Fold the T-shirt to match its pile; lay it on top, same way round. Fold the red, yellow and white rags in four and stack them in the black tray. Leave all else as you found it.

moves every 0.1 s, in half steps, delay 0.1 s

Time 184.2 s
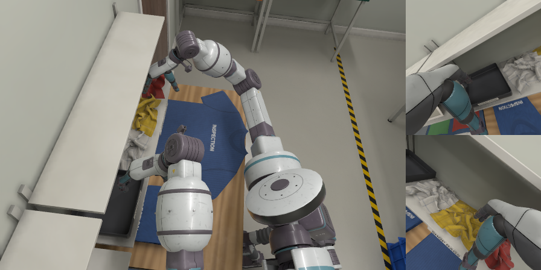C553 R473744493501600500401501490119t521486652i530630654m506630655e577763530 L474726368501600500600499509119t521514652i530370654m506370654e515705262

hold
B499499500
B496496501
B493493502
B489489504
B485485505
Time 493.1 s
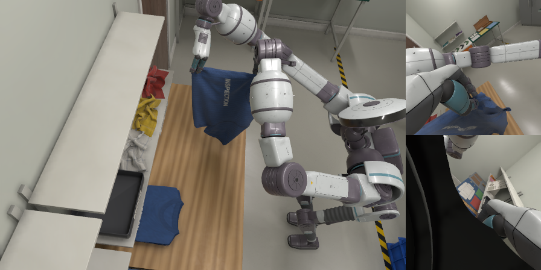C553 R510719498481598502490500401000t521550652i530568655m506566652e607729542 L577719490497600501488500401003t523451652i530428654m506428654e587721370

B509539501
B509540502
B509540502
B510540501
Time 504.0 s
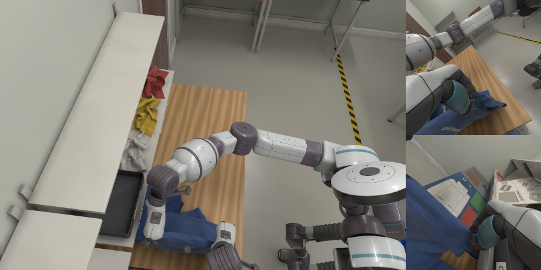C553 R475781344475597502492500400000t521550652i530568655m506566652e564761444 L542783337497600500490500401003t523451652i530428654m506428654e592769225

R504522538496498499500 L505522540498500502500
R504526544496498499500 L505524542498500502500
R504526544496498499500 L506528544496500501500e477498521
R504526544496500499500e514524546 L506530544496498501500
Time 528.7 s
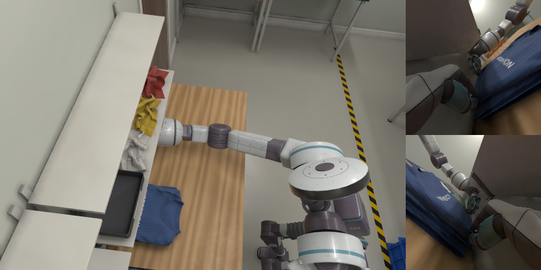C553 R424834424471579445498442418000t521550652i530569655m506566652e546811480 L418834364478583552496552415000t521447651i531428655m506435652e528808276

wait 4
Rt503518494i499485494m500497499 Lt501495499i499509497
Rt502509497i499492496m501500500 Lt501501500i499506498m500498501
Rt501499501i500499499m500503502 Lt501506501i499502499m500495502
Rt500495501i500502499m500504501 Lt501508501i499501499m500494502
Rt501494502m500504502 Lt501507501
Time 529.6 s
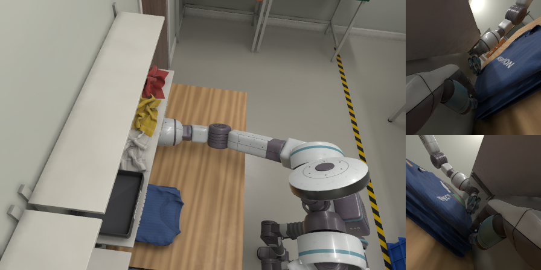C553 R424834424471579446498442418001t521548653i530570655m506569654e546811480 L418834364478583551496552415002t521452652i530429655m506431654e528808276

Rt501495501m500503501 Lt500504501
Rt500495500i500503500m500503500 Lt500504500i500497500m500497500
Rt500497500 Lt500502500
hold
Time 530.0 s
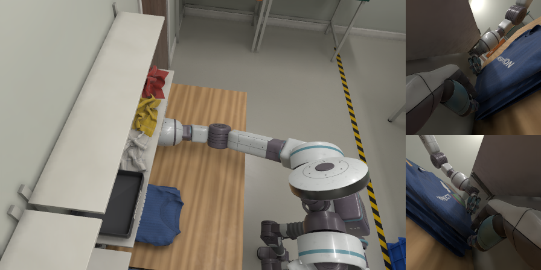C553 R424834424471579446498443418009t521543653i530573654m506572655e546811480 L418834364478583551496552415009t521457653i529428654m506427654e528808276

Rm500501500
Rt500498500i500503500m500503500 Lt500503500i500497500m500497500
R500500502m500503500
Rt500498500 L498500498
hold
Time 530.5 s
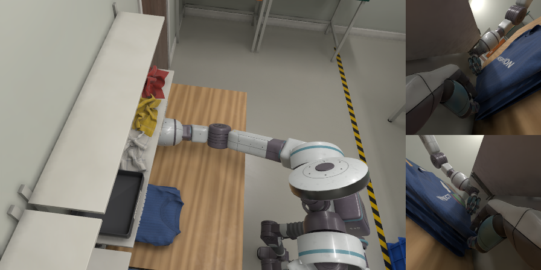C553 R424834424471579446498442418016t521540653i530577654m506576654e546810480 L417834364478583551496552415016t521460653i530424654m506424654e528808276

Rt500497500i500503500m500503500 Lt500503500i500497500m500497500
hold
hold
hold
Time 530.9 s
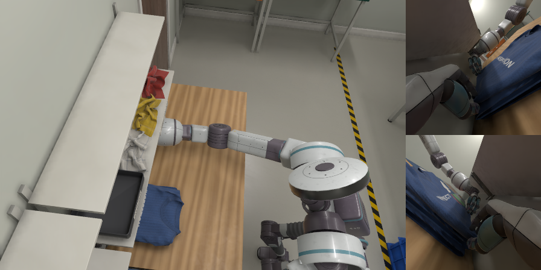C553 R424834424471579446498442418022t521537653i530579654m506579654e546810480 L417834363478583551496552415021t521463653i530421654m506421654e528808276

R502500502t500497500i500502500m500503500 L500500498t500504500i500497500m500497500
hold
Rt500497500i500502500m500503500 L501500496t501505500i500497500m500497500
R500500502t500496500i500504500m500503500 L499502496t501506501i500497500m500497500
R499500504i500503500 L499502496t501507501i500497500m500497500
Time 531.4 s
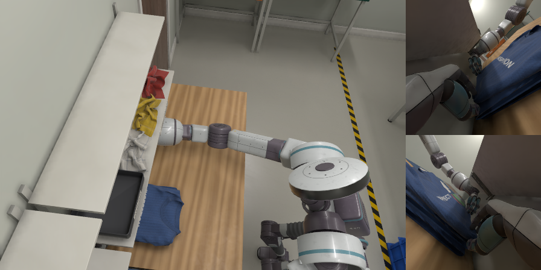C553 R424834424471579446498442418027t521534653i530581654m506582654e546810481 L418834363478583551496552415027t521465653i530418654m506418654e528808276

R499500506t500496500i500504500m500504500 L499502496t500509501i500496500m500496500
R502500511t501498500m500502500 L499500487e502492490
R504496519t501497500i500503500m500503500 L499500479t500509501i500497500m500498500
R508494528m500502500 L501496469t500504500i500498500m500498500
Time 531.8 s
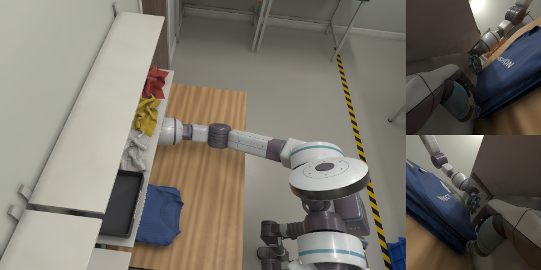C553 R424834426471579446498442418035t521530653i530586654m506586654e547810482 L417834361478583551496552414039t521473653i530414654m506413654e528807274

R511492535t500498500i500502500m500502500e509492523 L504492466t500499500
R513490536t500498500i500502500m500502500e511490525 L504488462i500498500m500498500
R513488532 L506490464
R517490524 L512490472i500499500
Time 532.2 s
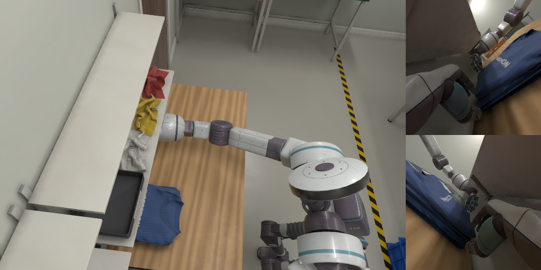C553 R426832434470579446498443418040t521528653i530588654m506588654e549809486 L418832353478583551496552415042t521473654i530411654m506411655e530807270

R525492516 L521492480500498500500
R537492510498504500500 L533492481502496500500
R554492504496508499500 L553492483502494498500e544514432
R571492502496510499500 L569492483504492499500e558514417
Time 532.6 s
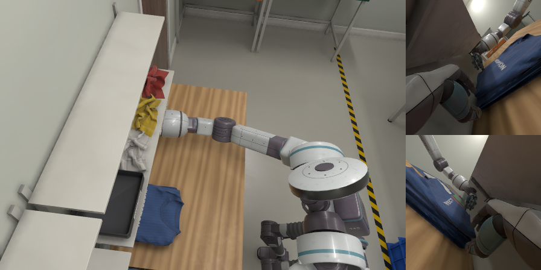C553 R433831437470578446496442418041t521527653i530589654m506589654e558813496 L424831349477583551498552415042t521473654i530411654m506411655e537809259

R584490498496510499500 L582488483504488499500e568512409
R589490495494512499500 L588490483504486499500e573508410
R590490493494514499500 L589490485504486499500e575500414
R586488493496514499500 L585488488504486499500e571492422
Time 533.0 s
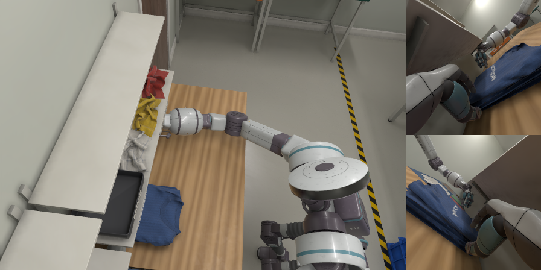C553 R448829437466578447489441420041t521527653i530589654m506589654e573818508 L439828346473582550505553416042t521473654i530411654m506411655e549810244

R580488491497514497500 L580488491502486498500e565484430
R574486490497516495500 L576486492501486496500e559472437
R574484488499518494500 L575486494501484494500e556462441
R575482484500520492500 L575482496499482494500e553452444
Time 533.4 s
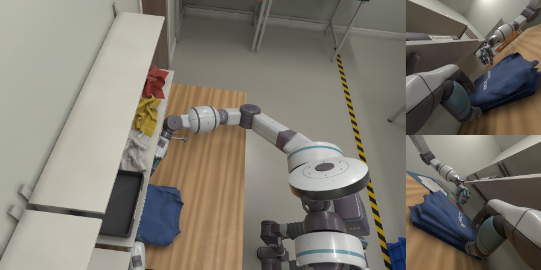C553 R467825435461578452476441423041t521527653i530589654m506589654e596814525 L458825344468582547517554418042t521473654i530411654m506411655e566803225

R574478482500522492500 L576478501497480493500e548442449
R572476481502524490500 L573476502498478491500
R572474481503526488500e558418544 L573478502496478489500
R568474478503526488500 L571478504497478487500
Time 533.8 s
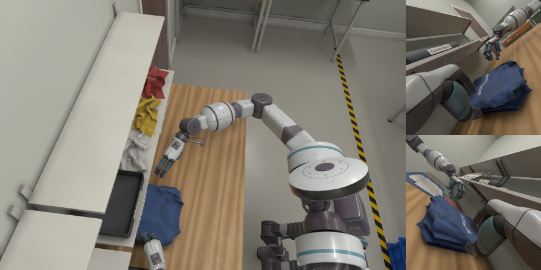C553 R481822432459581459461444427041t521527653i530589654m506589654e606805533 L472821344465584541531552420042t521473654i530411654m506411655e574794217

R564476480503524488500 L564478506496478489500e529488482
R558476478503524488500e528482510 L560478507496478489500e521502488
R554476479503524488500e520498504 L556478506496476489500
R552478479503524486500 L554476508496476489500
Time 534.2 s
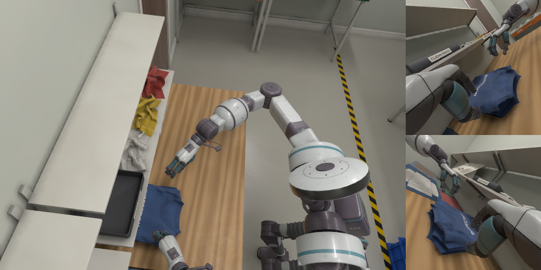C553 R495816428459586469443450435041t521527653i530589654m506589654e615793538 L487816345466588533548547426042t521473654i530411654m506411655e580789213

R543478483502522490500 L545480508496480491500
R532482487504518493500 L534486505495486493500
R516492493 L518492504
R505496497500502498500 L506498501498498498500
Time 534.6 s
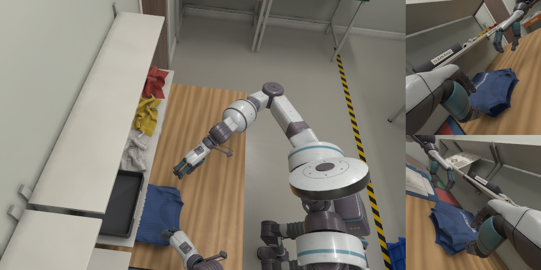C553 R505812425461590478429456445041t521527653i530589654m506589654e616793539 L498812346468591525562541433042t521473654i530411654m506411655e581788212

R500500500
hold
hold
R499492504500502498500 L501492506500498498500
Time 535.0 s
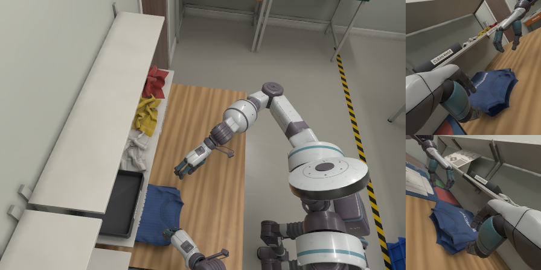C553 R506812425462590479429457445041t521527653i530589654m506589654e616793539 L498812346468591525563540433042t521473654i530411654m506411655e581788213

R500482508499506494500 L499482514501494496500
R498468516498510489500 L499468524500490492500
R497458522499512487500 L499456533499486487500
R494446527499516485500 L499444543497484485500
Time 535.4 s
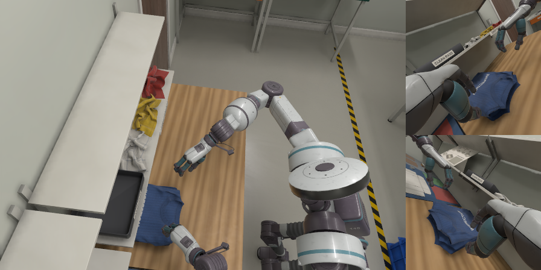C553 R506807427466592480424460449041t521527653i530589654m506589654e616791539 L498807350471593524568537437042t521473654i530411654m506411655e576789215

R493438531500520484500 L497438549497482485500
R493436533498520481500 L494436552497480485500e407480567
R493438533498518481500 L494438554499480485500e410472572
R491440533500518484500e470474495 L494438556499482485500
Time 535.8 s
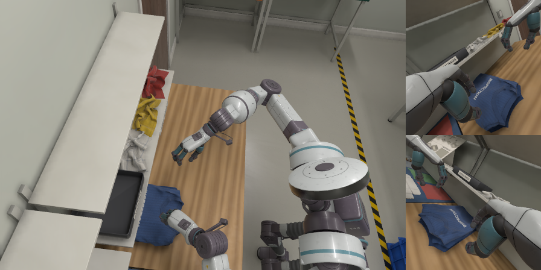C553 R504794434475595483413470461041t521527653i530589654m506589654e611787538 L497794360479596519580528447042t521473654i530411654m506411655e558787227

R491442533499518485500i500499500 L494440556499482485500t500499500i500501500m500501500
R491442533499520485500 L494442556499482487500
R489446532499518485500 L493446558499482487500
R487446532499518487500 L491448557499484487500
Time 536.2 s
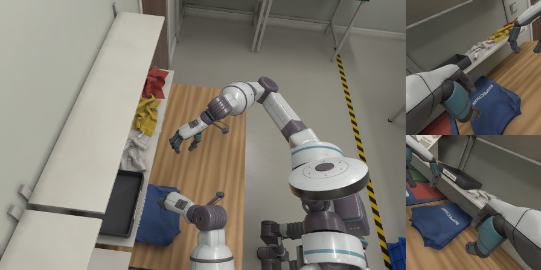C553 R502780442486598485405482475041t521527653i530588654m506589654e603781536 L495780373489598517590518460040t522472654i530412654m506412654e537778248

R487448532499518487500 L489448559500484490500
R487448532498518489500 L488448561500484490500e453450580
R485450531496516491500 L488450561502484490500
R482452533496516491500 L488452563502484490500
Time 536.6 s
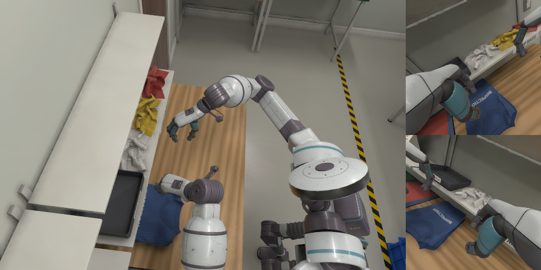C553 R500770448491598485401489487041t521527653i530588654m506589654e598778535 L493770385495598517595510470040t522472654i530412654m506412654e528771262

R480454533496518491500 L486454564504484491500
R478456532494518490500 L484456564504484493500
R478458532494516492500 L482458564504484493500
R479460530495516495500 L484462560503486495500
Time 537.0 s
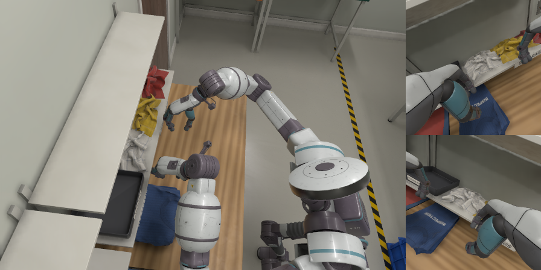C553 R496760455497598481400497499041t521527653i530588654m506589654e593774532 L490760398500598519598504482040t522472654i530412654m506412654e521763279

R482466525497514495500 L486466554505490495500e488464561
R486476517497510497500 L488474542505492497500
R489484512498506500500e498490500 L491482529502494498500
R494490507500504500500e500490500 L496490516502496500500
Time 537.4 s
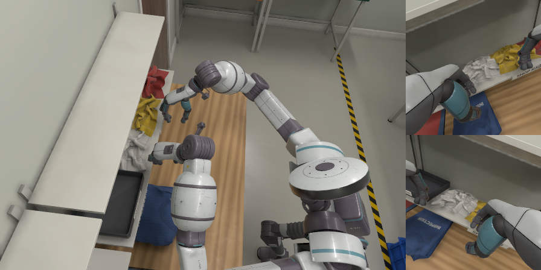C553 R492753460498597477400500509041t521527653i530588654m506589654e589770530 L487753410503598522599499490040t522472654i530412654m506412654e518755294

hold
R500498500
hold
hold
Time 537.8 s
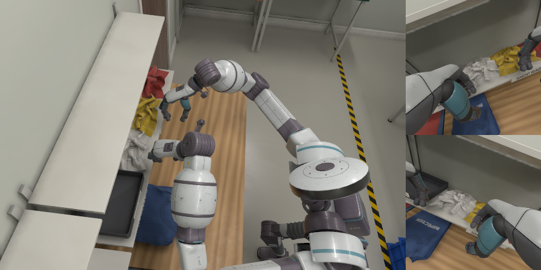C553 R491753461498597478400500510041t521527653i530588654m506589654e588769530 L487753410502597522600500491040t522472654i530412654m506412654e517755295

B499499500
B498496500
B497492500
B496488500
B495485500
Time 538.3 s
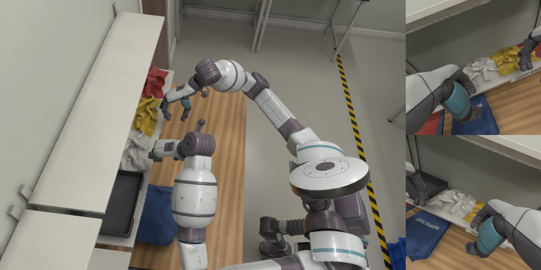C553 R492753462498598478400500510041t521527653i530588654m506589654e590769533 L488753412502597523600500490040t522472654i530412654m506412654e519755297

B494482500
B493479500
B492476500
B490473500
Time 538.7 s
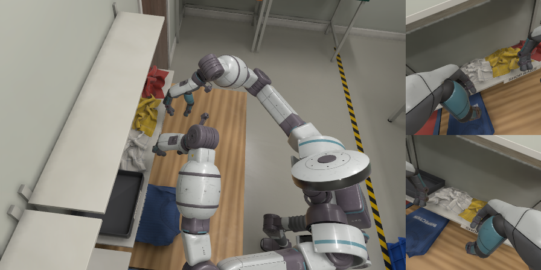C553 R496753471498598478400500510041t521527653i530588654m506589654e594769542 L491753420502597523600500490040t522472654i530412654m506412654e523755306

B489470500
B489468500
B489467499
B488465499
